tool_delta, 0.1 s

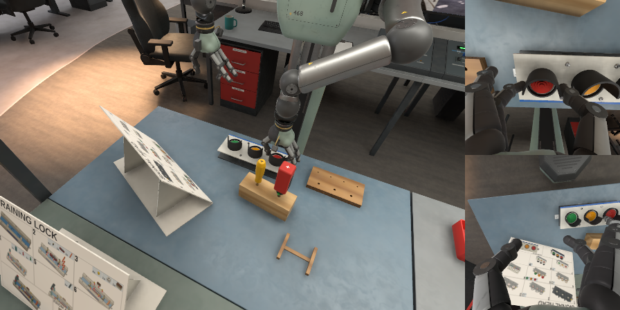R -80 441 824, 1 100 -1, 89 -1 -46, 70, tips 0 -45 145, 23 100 131, 0 43 147, -23 101 131. L 186 675 632, 1 100 1, -88 1 48, 52, tips 0 35 144, 23 -78 145, 0 -34 146, -23 -78 145. Base. Camera 759, 2 73 68, 100 -2 0

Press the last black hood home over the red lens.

R499500500500500500499t500500500i500504496m500500500r500502498 L500499512500500500485t500461485i500500500m500556469r500500500 B500500500
